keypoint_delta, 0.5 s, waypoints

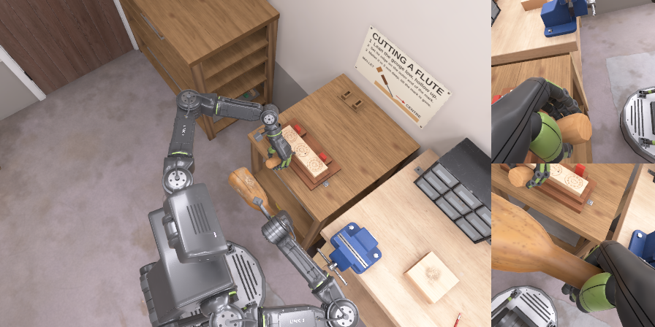R 60 1250 333, -38 92 0, 75 31 58, 0, tips 13 51 118, 20 39 121, 5 35 117, -11 44 118, -27 47 108. L 81 1301 591, -30 93 -22, -81 -13 57, 27, tips -9 -21 120, 22 -60 124, 5 -66 125, -12 -71 122, -28 -65 109. Base. Camera 2278, -2 91 42, 100 2 0

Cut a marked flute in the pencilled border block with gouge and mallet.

R504499502496499503496499503t507528483i497479486m499500500r500500500l501501500 L502502503512502491488498509t515465491i498514495m499509497r500506498l502503499 B500500500
